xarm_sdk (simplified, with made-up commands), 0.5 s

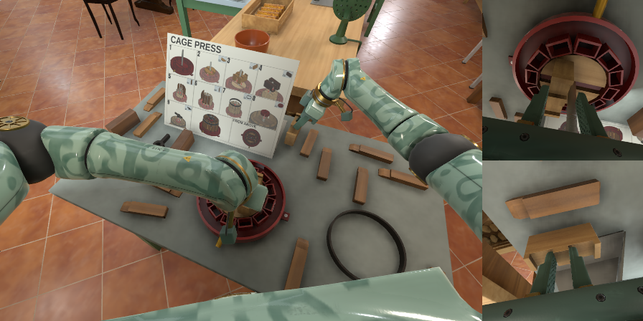R 611 -269 73, 19 29 -94, -83 55 1, 21. L 354 -48 109, 31 -17 -94, 50 86 0, 41. Base. Camera 122 -10 592, 57 -8 -82, -13 -99 0
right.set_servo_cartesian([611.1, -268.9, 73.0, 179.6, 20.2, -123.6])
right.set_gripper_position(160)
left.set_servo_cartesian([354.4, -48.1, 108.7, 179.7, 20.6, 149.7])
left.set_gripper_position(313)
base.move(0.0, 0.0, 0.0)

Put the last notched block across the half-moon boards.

right.set_servo_cartesian([567.9, -268.2, 172.8, 184.7, 21.8, -102.4])
right.set_gripper_position(0)
left.set_servo_cartesian([388.9, 59.8, 140.4, 175.5, 22.1, 149.1])
